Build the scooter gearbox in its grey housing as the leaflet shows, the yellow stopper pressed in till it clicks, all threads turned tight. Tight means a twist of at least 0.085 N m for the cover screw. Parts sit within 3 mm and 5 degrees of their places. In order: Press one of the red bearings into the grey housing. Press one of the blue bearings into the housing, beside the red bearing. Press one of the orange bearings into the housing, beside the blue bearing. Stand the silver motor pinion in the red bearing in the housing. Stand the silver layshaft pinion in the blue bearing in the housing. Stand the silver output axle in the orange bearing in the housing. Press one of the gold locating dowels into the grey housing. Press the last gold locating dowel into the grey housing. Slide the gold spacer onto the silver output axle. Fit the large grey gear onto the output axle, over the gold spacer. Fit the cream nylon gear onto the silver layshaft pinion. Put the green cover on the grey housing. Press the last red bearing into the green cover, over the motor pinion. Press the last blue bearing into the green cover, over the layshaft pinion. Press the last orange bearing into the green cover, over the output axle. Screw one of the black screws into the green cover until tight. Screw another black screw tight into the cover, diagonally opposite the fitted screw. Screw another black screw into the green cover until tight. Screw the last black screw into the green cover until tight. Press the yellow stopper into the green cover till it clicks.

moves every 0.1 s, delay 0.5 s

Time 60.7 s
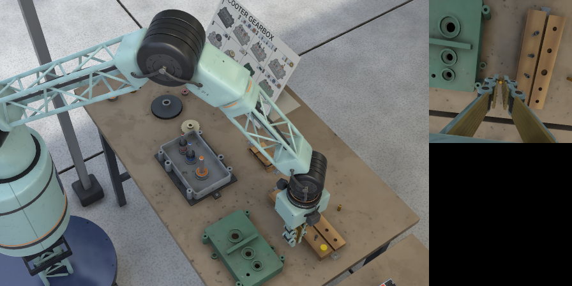C553 R555868446501600500584499555008e477699462

R467495547
R468494546
R468495546
R468495547
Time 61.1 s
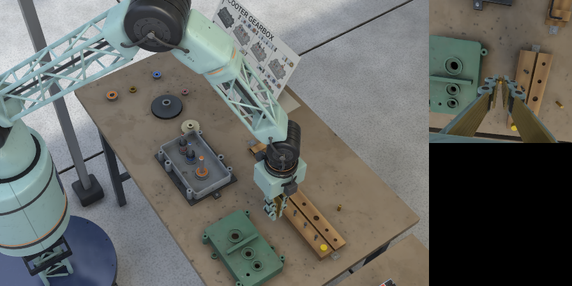C553 R542864465502600499584499555008e470687474

R468495547
R468495547
R468495546
R471497543
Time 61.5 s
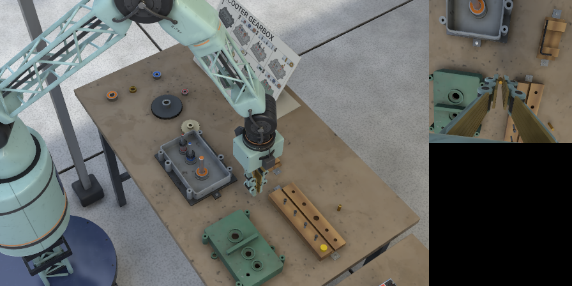C553 R529862483502600499584499555008e463678487

R475499537
R482502526
R489503515
R496503506
